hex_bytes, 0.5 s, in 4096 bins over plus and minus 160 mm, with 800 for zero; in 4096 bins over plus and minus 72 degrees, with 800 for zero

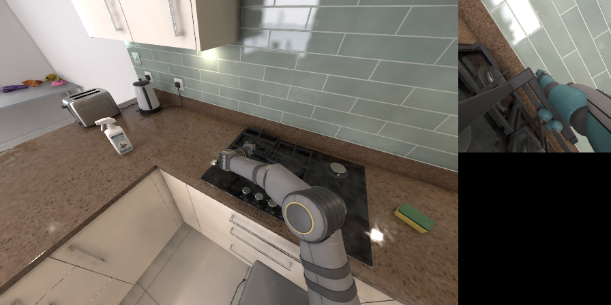R 110 512 524, 40 87 28, 46 -45 76, 0, tips 50 85 63, 18 42 67, 4 39 65. Base. Head 30 43. Camera 618, 0 68 73, 100 0 0

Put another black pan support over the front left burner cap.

BD27627D37D985B762FFF800800800800800800800800800800800800800800
